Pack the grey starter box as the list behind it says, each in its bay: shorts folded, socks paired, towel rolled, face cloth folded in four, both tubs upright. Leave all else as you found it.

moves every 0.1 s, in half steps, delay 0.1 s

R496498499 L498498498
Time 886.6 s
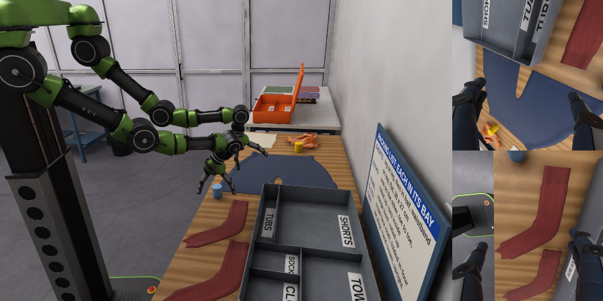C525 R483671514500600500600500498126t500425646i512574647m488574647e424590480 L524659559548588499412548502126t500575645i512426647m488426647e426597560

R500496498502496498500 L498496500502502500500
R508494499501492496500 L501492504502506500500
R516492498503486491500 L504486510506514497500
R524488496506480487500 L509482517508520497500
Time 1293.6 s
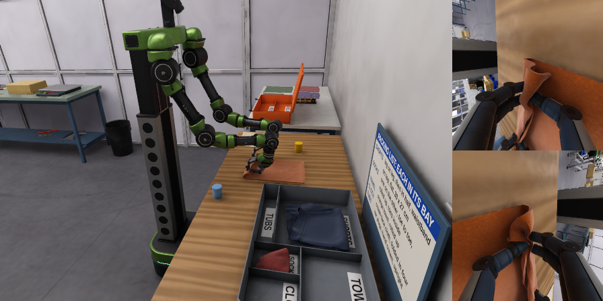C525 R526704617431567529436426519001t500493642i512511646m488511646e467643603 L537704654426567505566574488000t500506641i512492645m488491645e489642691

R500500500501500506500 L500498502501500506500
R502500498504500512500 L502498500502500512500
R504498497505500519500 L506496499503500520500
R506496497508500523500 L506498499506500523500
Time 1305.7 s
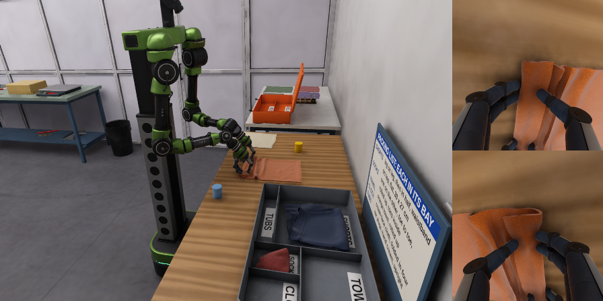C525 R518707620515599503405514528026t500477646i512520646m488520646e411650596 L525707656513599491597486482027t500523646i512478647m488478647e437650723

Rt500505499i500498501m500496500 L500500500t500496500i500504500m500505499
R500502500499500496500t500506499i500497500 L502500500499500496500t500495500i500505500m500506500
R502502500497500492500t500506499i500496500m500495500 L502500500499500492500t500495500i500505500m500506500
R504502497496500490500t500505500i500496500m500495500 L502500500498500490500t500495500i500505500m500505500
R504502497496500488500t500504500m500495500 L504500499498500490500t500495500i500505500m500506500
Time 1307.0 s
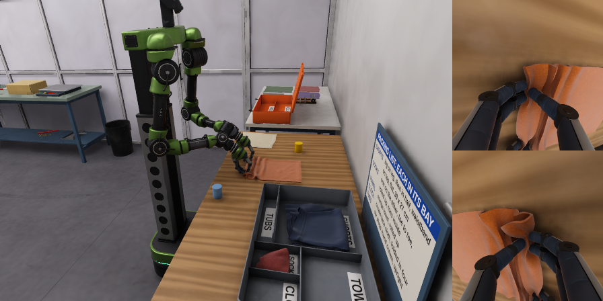C525 R520707619531595499408530526003t500488647i512510647m488508648e407649594 L527707656529595488594469483000t500510647i512492648m488493649e434649727

Ri500494500m500492499 Li500508499
Ri500494499m500497498 Lt500485493i500511495m500513494
Ri500493499m500498498 Lt500475488i500517491m500520491
Rt500506498i500498499m500496498 Lt500469482i500521487m500525487
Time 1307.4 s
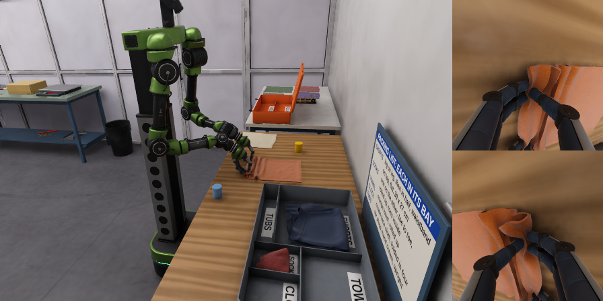C525 R520707619532595499409531527002t500486647i512506647m488507647e407649594 L527707656530595488593469483000t500509647i512494648m488495648e434649727

Rt500514494i500492496m500488496 Lm500524487
Rt500523488i500485492m500482492
Rt500529483i500480489m500477488 Lt500471483
Rt500528484 Li500521489
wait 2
R496498499500500502500 L494496501500500502500
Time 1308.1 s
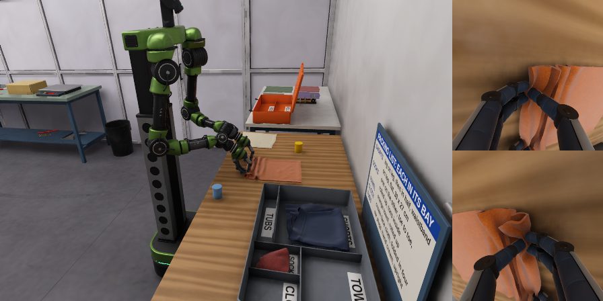C525 R520707619532595499409531527000t500489646i512504646m488504647e407649594 L527707656529595488593469483000t500509647i512494647m488495648e434649727

R490492502501500504500 L490492502501500504500
R482488503501500508500 L485486504501500508500
R475482506502500510500 L479482505502500510500
R469478507504500512500 L473480506502500512500
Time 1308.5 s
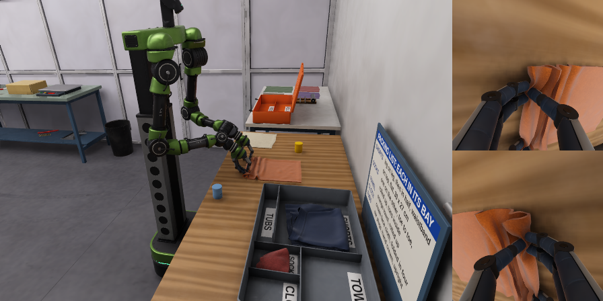C525 R518706619528596499408527527000t500489646i512504646m488504647e406649593 L525705657526596488595473483000t500509647i512494647m488495648e434648727

R467476507504500514500 L469478507502500514500
R465476508504500515500 L469478507504500515500
R465478508504500515500 L469476507505500517500
R463480510505500517500 L469478507503500518500
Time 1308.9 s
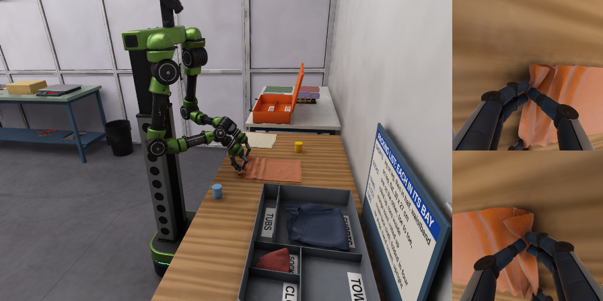C525 R512702621520598502406518527000t500490646i512504646m488504647e404649592 L519702658517598490597482482000t500509647i512494647m488495648e433648729

R465480510505500519500 L467480507503500518500
R467482507505500519500 L469484509503500520500
R469486507505500519500 L471486509505500519500
R475490506505500517500 L477490506505500517500
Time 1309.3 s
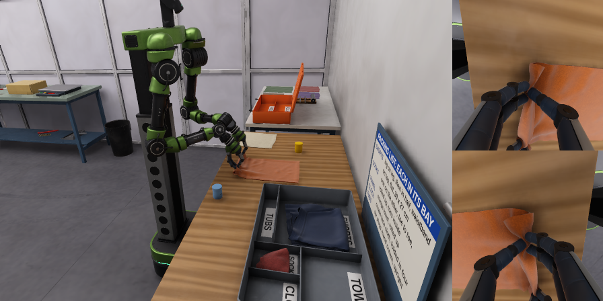C525 R505699622508600505404507528000t500490645i512504646m488504647e404649592 L514699659505600492598493482000t500509646i512494647m488495648e433648728

R481494505504500514500 L482492503502500514500
R488496502 L490494502
L496498501501500504500
L498498500
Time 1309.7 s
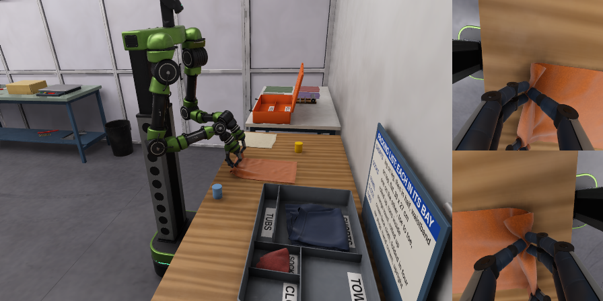C525 R503698623502600507404500528000t500490645i512504646m488504647e404649593 L511698660499600493598499482000t500509646i512494647m488495648e433648727

hold
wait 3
R504496499501500504500 L504498499501500504500
R510494496504500510500 L510496498502500510500
R517492495504500515500 L519494495502500516500
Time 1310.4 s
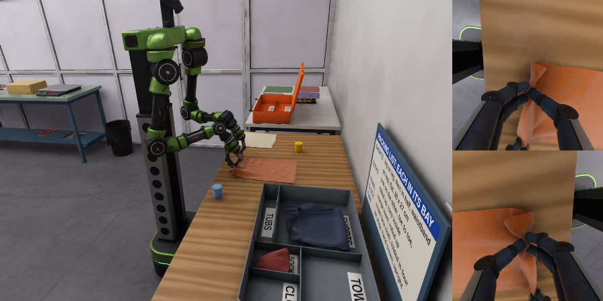C525 R503698623501600507404499528000t500490645i512504646m488504647e406649594 L512697660498600493598501482000t500509646i512494647m488495648e434649726

R523492492505500521500 L525492492503500520500
R529490491506500525500 L531490491506500525500
R533492489508500527500 L535490490506500527500
R535494489509500529500 L537492490507500529500
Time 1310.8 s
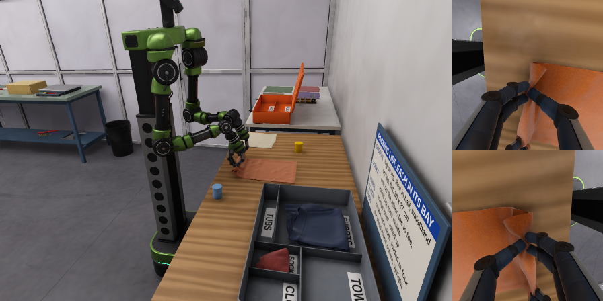C525 R507696622488599511405485528000t500490645i512504646m488504647e416651599 L516696659485599496597514482000t500508646i512494647m488495648e443651716

R535496490509500529500 L537496490505500530500
R535498490509500529500 L537500492505500532500
R535502492509500529500 L537502492505500532500
R533506493509500529500 L537504492507500529500
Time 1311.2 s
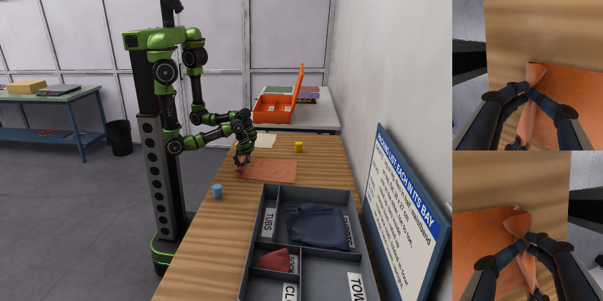C525 R513696620470594516409467526000t500490645i512504646m488504647e432652602 L523696657466594499593533483000t500508646i512494647m488495648e456652707

R533508493509500529500 L537508492507500529500
R533512491509500529500 L535512492507500529500
R533516491508500527500 L533516493504500528500
R529520491508500527500t500525486 L531518493504500526500
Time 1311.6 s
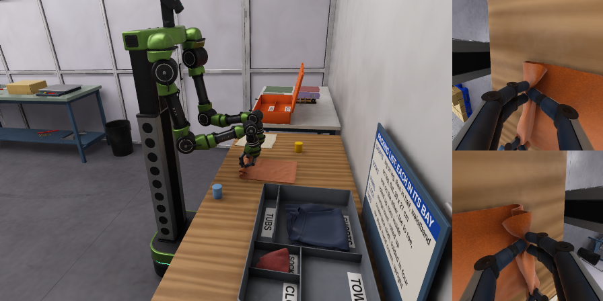C525 R519698619454586521417449524000t500490645i512504646m488504647e447650603 L529698655449586502585551485000t500508646i512494647m488495648e469650699

R527520494506500525500 L529520493504500524500
R523522494505500519500 L527522494503500520500
R519520495504500515500 L521522495502500516500
R514518496504500510500 L515518496502500512500
